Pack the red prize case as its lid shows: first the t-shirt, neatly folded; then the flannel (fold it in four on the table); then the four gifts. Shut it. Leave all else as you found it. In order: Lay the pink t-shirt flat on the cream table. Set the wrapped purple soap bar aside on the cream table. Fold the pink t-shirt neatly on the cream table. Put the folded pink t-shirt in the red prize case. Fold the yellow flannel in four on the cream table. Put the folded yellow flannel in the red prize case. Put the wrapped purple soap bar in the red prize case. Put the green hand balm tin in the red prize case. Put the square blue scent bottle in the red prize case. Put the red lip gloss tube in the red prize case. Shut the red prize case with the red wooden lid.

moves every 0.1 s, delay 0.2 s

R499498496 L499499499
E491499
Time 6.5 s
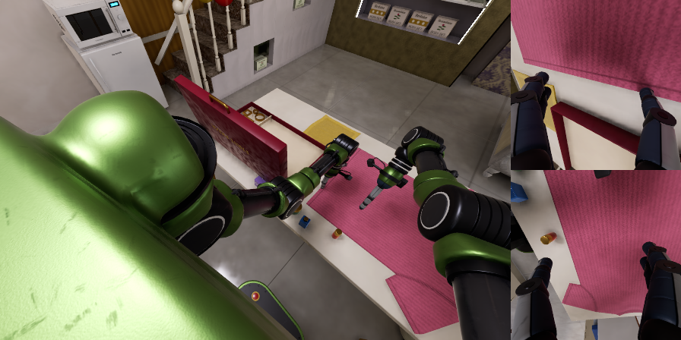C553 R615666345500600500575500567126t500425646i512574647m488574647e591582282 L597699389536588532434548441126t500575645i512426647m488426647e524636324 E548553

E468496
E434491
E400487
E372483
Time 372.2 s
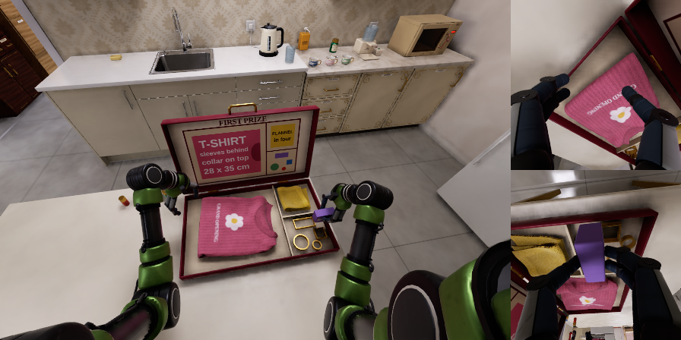C549 R573679348475597495517500402028t500473646i512518646m488519647e563661260 L436671357501600500564499576076t500547646i512454647m488454647e442657269 E494549

R478505501 L455502515500490500500
R480505500 L458502517500490500500
R483505500 L461502518500491501500
R486504500 L466502518500491501500
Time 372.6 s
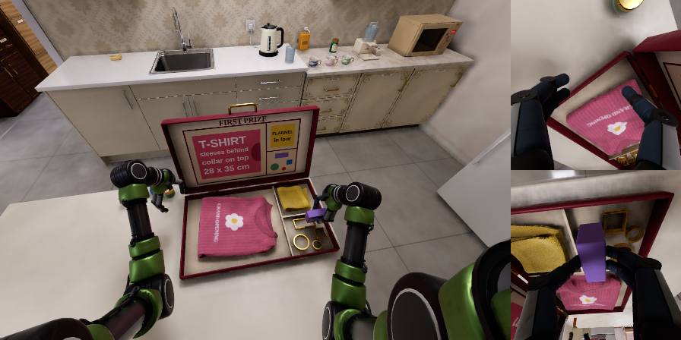C549 R566681349475597495517500401028t500475645i512519646m488519647e562662258 L422672361501600500555500583076t500547646i512454647m488454647e437655273 E494549

R488504500 L471502518501491501500
R491504499 L476503518501492500500
R493504499 L480503519501492500500
R495504499 L483503519500493500500
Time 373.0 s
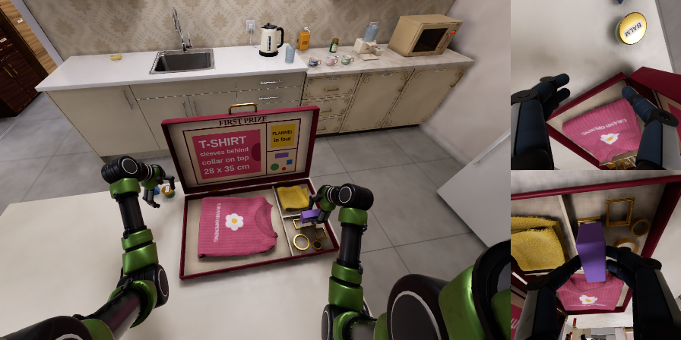C549 R562683349475597495517500401028t500475645i512519646m488519647e561662256 L410673368500600500546500589076t500547646i512454647m488454647e432651279 E494549

R496504499 L484503519500493501500
R496504499 L485503519500494501500
R496504499 L486503519501495501500
R497504499 L487503520501496500500
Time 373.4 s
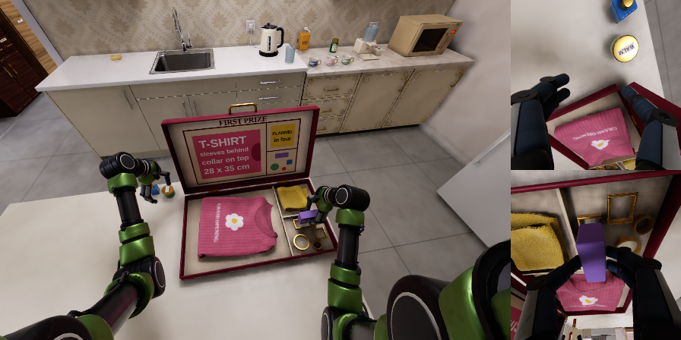C549 R560684349475597496517500401028t500475645i512519646m488519647e561662256 L406674373500600500541500591076t500547646i512454647m488454647e431649282 E494549

R497504499 L487503520
R498504499 L488504521
R498503499 L489504521
R498503499 L491504522
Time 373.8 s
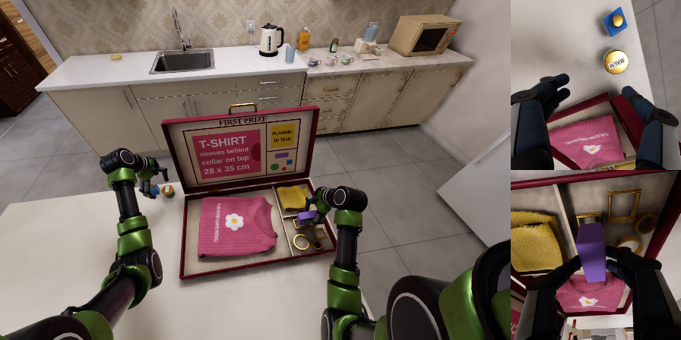C549 R559685349475597496517500401028t500475645i512519646m488519647e560662255 L402676379500600500537500593076t500547646i512454647m488454647e428646286 E494549

R499503500 L492504522
R499503500 L493505522
R500503500t500507499i500492498m500494499 L494504522
L496503516
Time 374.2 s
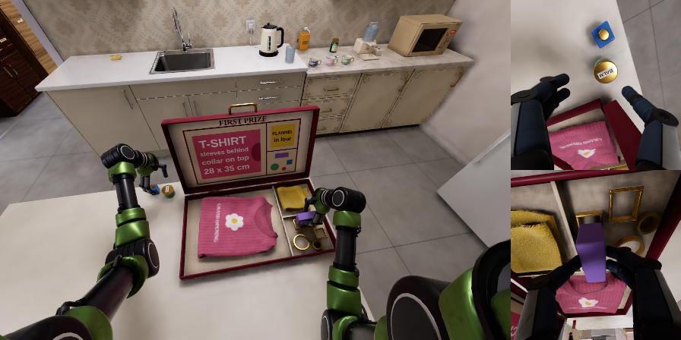C549 R558687349475597495517500401028t500475645i512519646m488519647e560662254 L399677386501600500537500593076t500547646i512454647m488454647e426642292 E494549

hold
hold
hold
hold
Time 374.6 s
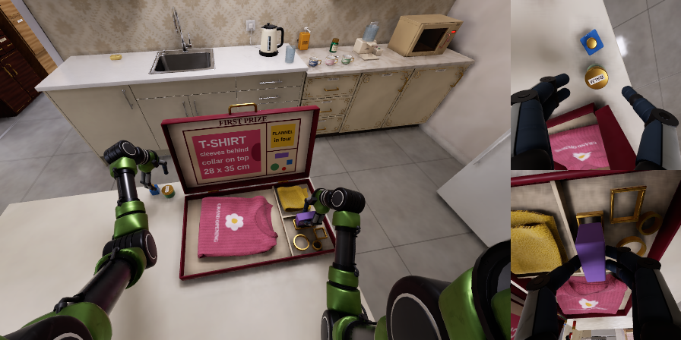C549 R558687349475597496517500401028t500474645i512519646m488519647e560662254 L397679391500600500537500593076t500547646i512454647m488454647e424638296 E494549

R500499499
hold
L501499499
L502499500
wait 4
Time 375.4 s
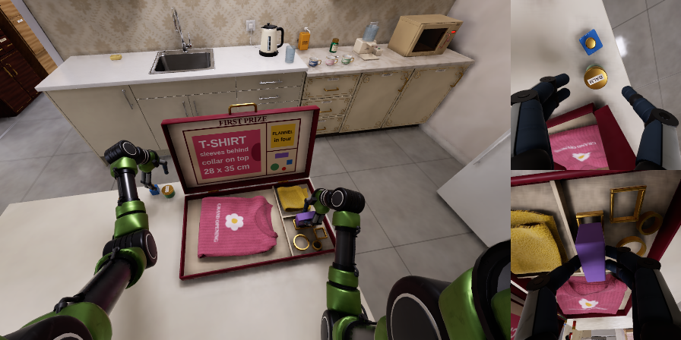C549 R558687349475597496517500401028t500474646i512519646m488519647e560662254 L398679391500600500537500593076t500547646i512454647m488454647e424638296 E494549

hold
R501500499
R501501499
R501502499
R501502499
R501502499
R501503499
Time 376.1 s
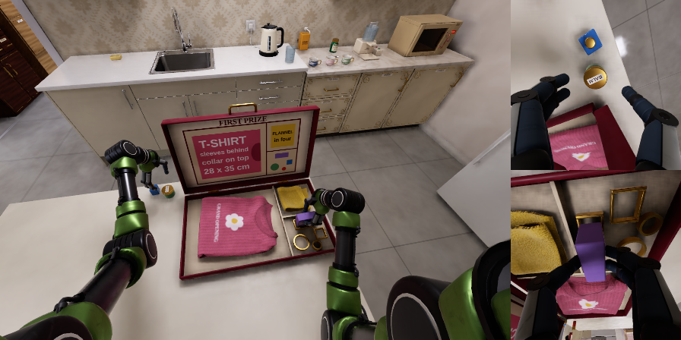C549 R558688349475597496517500401028t500474646i512519646m488519647e560662254 L398678391500600500537500593076t500547646i512454647m488454647e424638296 E494549

R501503499
R501503499
R501503499
R501504499
